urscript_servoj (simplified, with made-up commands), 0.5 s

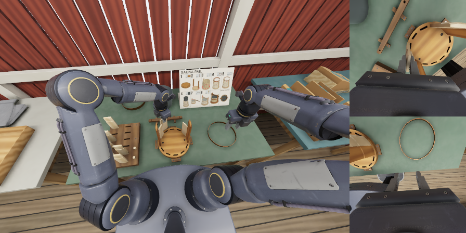R joints 0 -6 -15 122 -24 61 -4, 297 -336 259, 0 0 -100, 0 -100 0, 45. L joints -21 45 9 95 -30 54 -11, 450 8 165, 0 0 -100, -86 -50 0, 9. Torso joints 528. Base. Camera 44 -11 771, 57 -7 -82, -13 -99 0
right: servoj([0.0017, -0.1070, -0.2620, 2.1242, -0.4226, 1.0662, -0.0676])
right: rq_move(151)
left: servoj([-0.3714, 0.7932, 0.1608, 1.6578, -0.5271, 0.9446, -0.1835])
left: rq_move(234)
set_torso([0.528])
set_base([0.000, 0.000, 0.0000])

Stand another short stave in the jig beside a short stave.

left: servoj([-0.3970, 0.7997, 0.1520, 1.6992, -0.5400, 0.8996, -0.1391])
left: rq_move(254)
set_base([0.000, 0.000, 0.0002])
